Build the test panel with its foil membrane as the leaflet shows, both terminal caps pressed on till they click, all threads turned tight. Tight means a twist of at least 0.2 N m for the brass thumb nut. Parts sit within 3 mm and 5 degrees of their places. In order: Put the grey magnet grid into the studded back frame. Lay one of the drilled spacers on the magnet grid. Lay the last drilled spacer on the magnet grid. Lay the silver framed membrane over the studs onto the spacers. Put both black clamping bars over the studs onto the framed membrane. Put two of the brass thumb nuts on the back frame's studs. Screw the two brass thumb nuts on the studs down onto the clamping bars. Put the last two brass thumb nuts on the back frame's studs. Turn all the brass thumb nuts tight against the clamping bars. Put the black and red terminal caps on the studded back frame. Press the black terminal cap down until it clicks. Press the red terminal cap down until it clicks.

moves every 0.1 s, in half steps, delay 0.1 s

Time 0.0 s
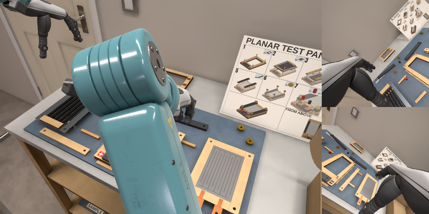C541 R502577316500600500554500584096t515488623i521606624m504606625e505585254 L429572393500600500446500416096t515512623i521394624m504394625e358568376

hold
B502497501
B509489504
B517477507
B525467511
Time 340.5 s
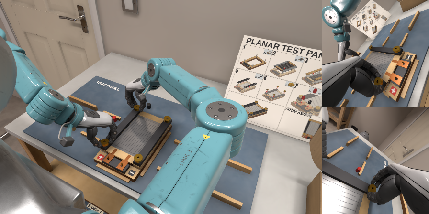C541 R477636402500600500427500569018t515531624i523565625m506564624e528579323 L455636361500600500422500437019t515470624i524436625m506436625e379572391

R497500501500524500500t504528488i498485495m499489495 L499500502500526500500t503472488i498513495m500513494
R497498501500528500500t505528488i498484495m500488495 L502500501500530500500t502471488i498515495m499514494
R497498501500530500500 L502498501501532498500t501472488
R500498500500532500500i498486495 L500498500498532499500
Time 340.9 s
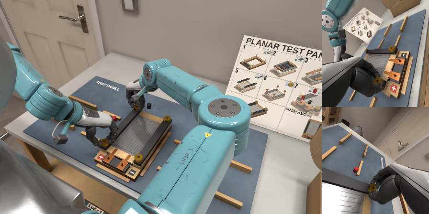C541 R477636402500600500440500580015t512533623i524563625m506562624e529575323 L455636361500600500412500452015t518468624i523437625m505438624e374572391

R500500500500532500500e498468499 L500498500498534499500e473486497
R500500500500532500500 L500500500500534500500
R500498500500532500500t511529488 L500500500500534500500t497472488m501512495
R500498500500534500500 L500500500500534500500
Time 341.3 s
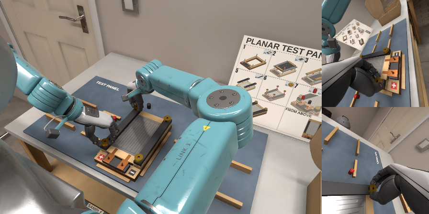C541 R477636402500600500459500591014t508533623i524562624m507563624e528570323 L455636361500600500403500475014t520467623i523437625m505438624e369569390

R500500500500534500500t514528488m498486494 L500500500500534500500t495473488
R498498499500532500500 L498500499500534500500
R497498501500532500500t516528488i497486495 L498500499500534500500t492473488
R497498501500532500500 L500500500500530500500e499478497
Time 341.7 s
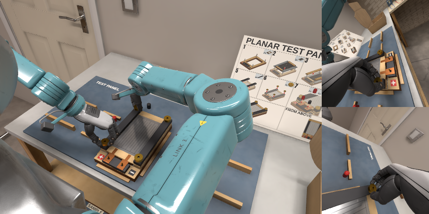C541 R477636402500600500481500598012t507534622i525563625m505561624e526567324 L455636361500600500400500498013t522466623i523438625m505438624e366567390

R497498501500522500500 L499500502500520500500
Rt517527488i496484494m500492496 Lt490474489i498512496m501513494
Rt516524489i496482493m501501501
Rm501503502 Lt488474488i499511496
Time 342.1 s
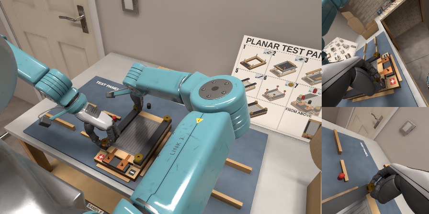C541 R478636402501600501493500600006t510538622i524564625m505552620e525567324 L455636361500600500400500510012t522466623i523439624m505438625e367565389

hold
Rt516522490
Rt508512496i499490497m500501500 Lt495487495i499505498m500507497
Rt499500500i501500500m500499500 Lt501500500i499500500m500501500
Rt500499500i500501500m500501500 Lt500501500i499499500m500499500
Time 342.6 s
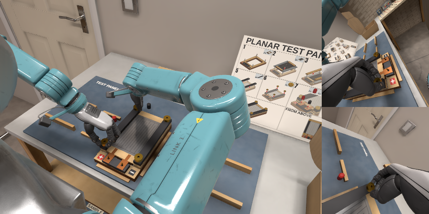C541 R478636402501600501493500600008t510536622i524565625m506554621e525567324 L455636361500600500400500510014t523467623i525439624m506437625e366565389

Rt501499500i499502500m500502500 Lt499501500i499498500m500498500
Rt502499500i499502500m500503500 Lt498502500i500498500m500498500
Rt502498500i500503500m500504501 L499500502t498502500i500498500m500497500
R492500499499498502500t504489501i500507500m501514503 Lt495509500i500492500m500492500
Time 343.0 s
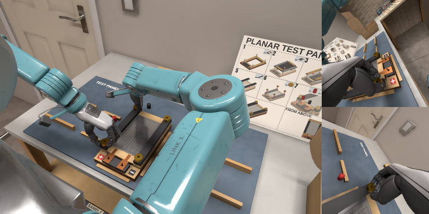C541 R478636402501600500493500600012t509534622i523568625m505554620e525567324 L455636361500600500401500510020t523470624i524436625m506434625e367565389

Rt506486501i500506500m501519504 Lt493510500i499490500m501493500
Rt506488501i500502500m501520504 Lt493508500i500494500m501497500
Rt503496501i501499500m500508502 Lt496502500
R500500500m500500501 L501498498t499500501i500501501
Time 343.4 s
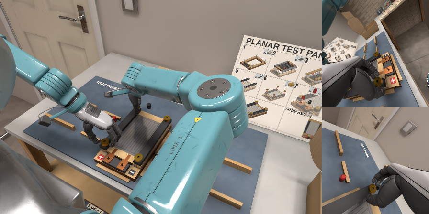C541 R477636402500600500492500600038t515520624i523572625m506575625e525567324 L455636361500600500401500510036t515479624i524428625m506429625e367565389

R500498500t500502500m500496500
R500490500m500497500 L500490500
R500480500 L500480500t500499500
R500474500 L500474500
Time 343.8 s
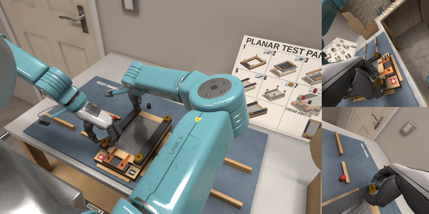C541 R477634402500600500493500600034t516522624i524572625m506571625e525566324 L455634361500600500401500510035t515478625i524429626m507429625e366563389

R500474500e500478496 L500474500
R500480500 L500480500
hold
hold
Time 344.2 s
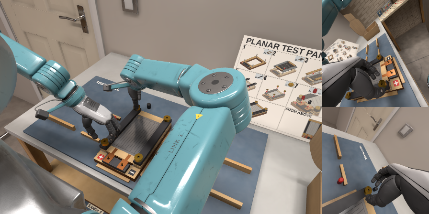C541 R477630402500600500492500600034t516522624i524572625m506571625e525563324 L455630361500600500401500510034t515478625i524429626m507429625e366561389

hold
R511500516500490500500i500499500 L500500515500508500500t500499500i500502500
R523498532500480500500t500505500i499497500m500498500 L501500533500516500500t500493499i500504499m500502500
R534500550500470500500t500501500i500498500 L500500559500528500500t500498500i500503500
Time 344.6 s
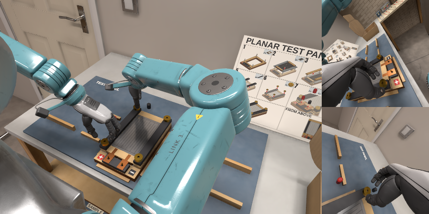C541 R479630405500600500486500599033t516523624i524571625m506571625e525565324 L455630364500600500401500516031t516476624i524431625m507429625e365561388

R540502562500462500500t500503500i500498500 L501498577502536501500t500495499i500503499
R536510556500466500500t499499500 L501496595502546501500t500501500i500500501m500500501e500556509
R524520539500476500500t500503500i500498500m500499500 L501498606500554500500t500497500i500502500m500501500e517566512
R513526521501486498500t501512498i499494499m500494499 L500502603498554499500t500490498i499505499m500505499e539548511
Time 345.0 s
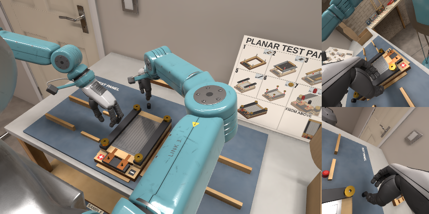C541 R486632415500600499464501593029t515525624i524568625m506569625e522574327 L455629383499600500411499545027t516473624i524433626m507431625e365570390

R505522509t500499500i499500500m500501500 L502506589501548498500t499501501i500499500m500501500
R502514501t499497501i500502501m500501501 L503512563503534499500
R500508500i501503501m500502501 L500520539502520501500t500506501
L500520520502510501500i500499500
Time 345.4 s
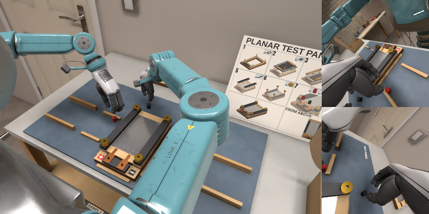C541 R486635416500600500462501592027t515526624i523568626m506569625e520577328 L455631396500600500424500565026t515473625i524433626m507432625e372575391

L499518506
L499510502
L500506500
hold
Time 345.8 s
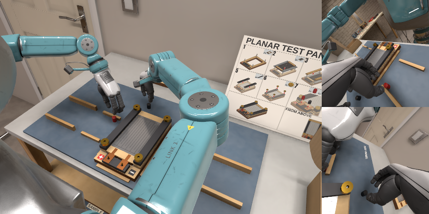C541 R486635416500600500462501592028t515525625i524568626m506568625e520577328 L455634398500600500426500568027t515474624i524432625m507432625e374577391

L500502500
hold
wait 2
R501512498 L501512498
R501526498 L499526497
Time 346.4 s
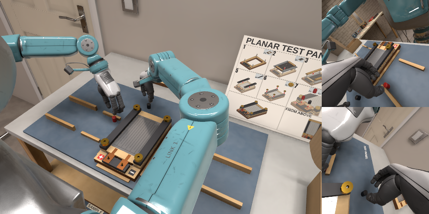C541 R486636416500600500462500592028t515525625i524568626m506568625e520577328 L455635398500600500426500567027t515474624i524432625m507432625e374578391

R501542498 L499542497
R500546500 L500546500
R500536500 L501538498
R500524500 L500522500
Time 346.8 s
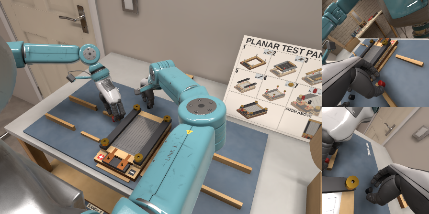C541 R486644416500600499462501592028t515525625i524568626m506568625e520582328 L455644397500600500426500568027t515474624i524432625m507432625e375582391

L500510500
hold
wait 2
Lt499500500
R501500503
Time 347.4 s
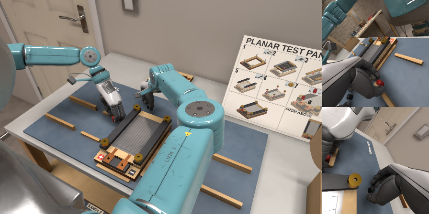C541 R486646416500600500462500592028t515525625i524568626m506568625e519583328 L455644397500600501426499567027t515474624i524432625m507432625e375582391

hold
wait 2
L500502500t500499500i500501500m500501500
L500500500498498499500t500492499i500504499m500504499
L500498500498488499500t501485496i499508498m500508497e491492500
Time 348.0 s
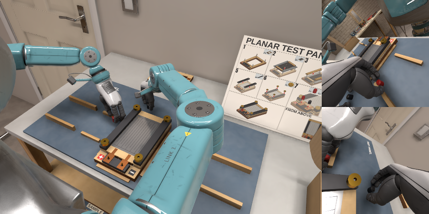C541 R487646416500600500462501592028t515525625i524568626m506568625e519583328 L455644397500600501426499567025t515473624i524434625m507433625e375582391

L499500497498480499500t502481495i499509498m499509497
L498502499500484500500t500506501i500497501m500498501
L498508499t499512503m500494502
L500508500500498500500t499514503i501494501m500494502
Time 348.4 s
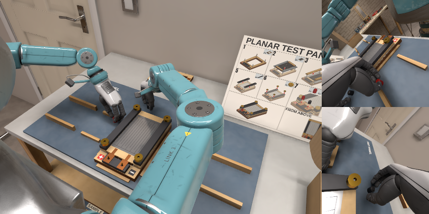C541 R486646416500600500462500592028t515525625i524568626m506568625e519583328 L455644397500600500420500559014t516465623i523437625m506437624e373581391

Lt499506501i501498500m500495502
Lt500501500
Lm501494503
Lt500499500m501493503
L500502500m500496502
L500500500t500493499i499502500m500500501
L500502500t501486496i499506498m500504499
